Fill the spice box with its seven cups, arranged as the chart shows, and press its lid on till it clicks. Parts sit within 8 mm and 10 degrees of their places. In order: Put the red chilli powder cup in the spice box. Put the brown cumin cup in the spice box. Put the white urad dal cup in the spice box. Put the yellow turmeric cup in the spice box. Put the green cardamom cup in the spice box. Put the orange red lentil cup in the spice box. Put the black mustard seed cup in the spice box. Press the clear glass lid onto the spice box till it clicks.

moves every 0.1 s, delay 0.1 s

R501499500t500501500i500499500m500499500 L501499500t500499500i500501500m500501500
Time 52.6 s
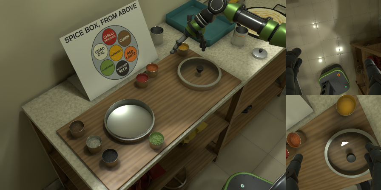C549 R548705500487599507594510531126t500425646i512574647m488574647e640651447 L495695264487599493455500589126t500575645i512426647m488426647e577647307

R501497503502499501500t500509500i500491500m500491500 L501498506500501501500t500491500i500509500m500509500
R502493506505497502500t500512500i500488500m500488500 L502497514500503502500t500488500i500512500m500512500
R502488511508494503500t500511500i500489500m500489500 L502496528501506503500t500489500i500511500m500511500
R503483516512492504500t500510499i500490499m500490499 L502495542501509505500t500489500i500511500m500511500
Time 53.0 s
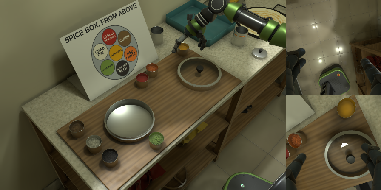C549 R548703501485598511594511533112t500435646i512564647m488564647e640652447 L495694267485599494457499590113t500566646i512436647m488436647e577647308

R503480519514491505500t500511500i500489500m500489500 L502494554501512507500t500489500i500511500m500511500
R503479521516490505500t500511500i500489500m500489500 L503493562501513508500t500489500i500511500m500511500
R502478521516490506500t500512500i500488500m500488500 L503493565502514508500t500489500i500511500m500511500
R502478521516489506500t500511500i500489500m500489500 L502493566502514507500t500489500i500511500m500511500
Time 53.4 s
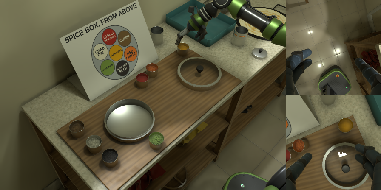C549 R548698507479595523590509544090t500446646i512553647m488553647e642652446 L495693282478598497468496595091t500554646i512447647m488447647e583651316

R502478520516490506500t500511500i500489500m500489500 L502493566502514507500t500489500i500511500m500511500
R502478521517490505500t500505500i500496500m500496500 L502493565502514508500t500496500i500503500m500503500
R502478521517490505500t500516498i500487499m500487499 L502493565502514508500t500484498i500512499m500512499
R502478521516489505500t500505499i500496499m500496499 L502493565502515508500t500497500i500503500m500503500
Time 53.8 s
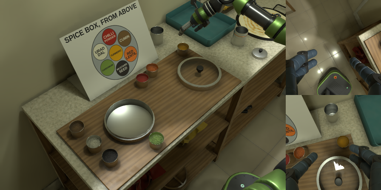C549 R548689515468586540582504557066t500458646i512541647m488541647e644653446 L495690309469595503487492599068t500543646i512458647m488458647e591654325

R503479520516489506500t500517497i500486498m500486498 L502493565502515508500t500484497i500513498m500513498
R503478521516490506500t500494500i500504500m500504500 L502494565503515508500t500505500i500498500m500498500
R503479520516490506500t500493501 L502493565503514508500
R503478521516490505500 L501493565503514508500
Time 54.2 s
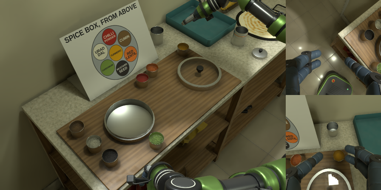C549 R549681523457575550574497568049t500467644i512533646m488533646e646653446 L496688332461591512506490599051t500534645i512466646m488466646e598655330

R502481518515491505500 L502493565502514508500
R502483515512492504500 L501493565502514508500
R501489510508495503500 L501493565502514508500
L502494564502515508500
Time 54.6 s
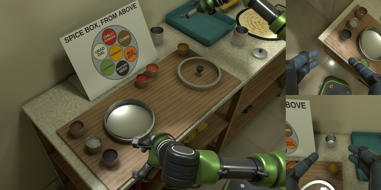C549 R549675529447563557566489574062t500460645i512539646m488539646e647653447 L496686355455587520523489597062t500540645i512461646m488461646e601656332

R501498502502499501500 L502494564502515508500
L501493564503515508500
L501493564503514508500
L501493564503514508500
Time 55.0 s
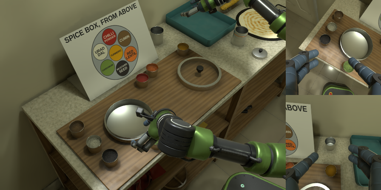C549 R549674530446561558565487575062t500460645i512539646m488539646e647653447 L496684378452582530541491591062t500540645i512461646m488461646e601656334

R501499499 L501493565502514508500
L501493565502515508500
L501493565502515508500
L500493564502515508500
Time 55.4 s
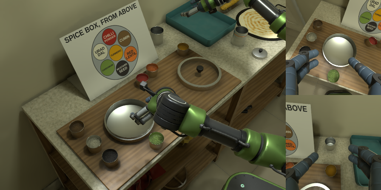C549 R549674530446561558565487575062t500460645i512539646m488539646e647653447 L497681401450577540556494582062t500540645i512461646m488461646e596655337

L500493564502514508500
L500493564502514508500
L501493564502515508500
L501493564502515508500
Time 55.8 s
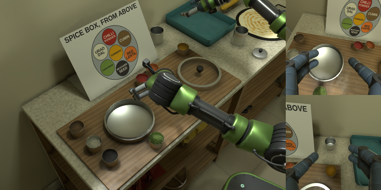C549 R549674530446561558565487575062t500460645i512539646m488539646e647653447 L497679424451572550570498571062t500540645i512461646m488461646e589653343

L501493564502515507500
L500492564502514507500
L500492564502514508500
L501493564502514508500
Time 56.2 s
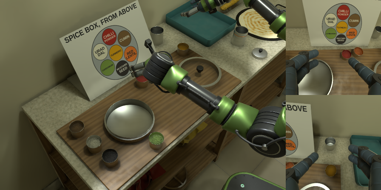C549 R549674530446561558565487575062t500460645i512539646m488539646e647653447 L497677447455566560581504558062t500540645i512461646m488461646e580649352

L501493562502514508500
L501493559502514507500
L501493550502512506500
L501494538501509505500
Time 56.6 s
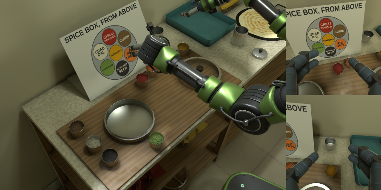C549 R549674530446561558565487575062t500460645i512539646m488539646e647653447 L497675469459561568589510544062t500540645i512461646m488461646e571642365

L501496523
L501498511
hold
hold
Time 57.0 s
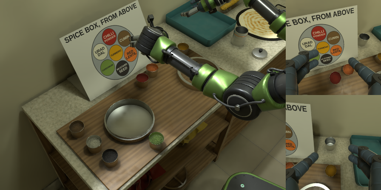C549 R549674530446561558565487575062t500460645i512539646m488539646e647653447 L498674478462559571591513538062t500540645i512461646m488461646e566637372

hold
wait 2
L500498498
R501498498 L501498497
L501498497
